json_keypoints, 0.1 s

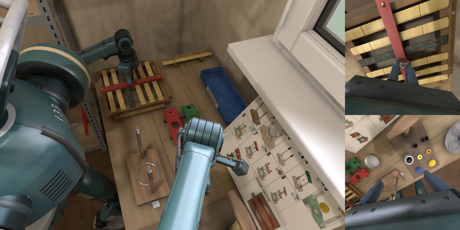R 416 -18 272, 0 0 -100, 0 -100 0, 110. L 171 533 63, 0 0 -100, 17 99 0, 16. Base. Camera 364 -245 845, 0 60 -80, 100 2 1
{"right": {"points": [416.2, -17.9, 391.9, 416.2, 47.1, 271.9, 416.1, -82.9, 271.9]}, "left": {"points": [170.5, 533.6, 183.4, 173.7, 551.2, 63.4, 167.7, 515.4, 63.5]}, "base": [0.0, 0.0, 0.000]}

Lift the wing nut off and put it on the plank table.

{"right": {"points": [416.2, -17.9, 392.1, 416.2, 47.1, 272.1, 416.1, -82.9, 272.1]}, "left": {"points": [170.3, 533.6, 186.3, 172.1, 543.5, 66.3, 169.0, 523.1, 66.3]}, "base": [-0.1, 0.0, 0.000]}
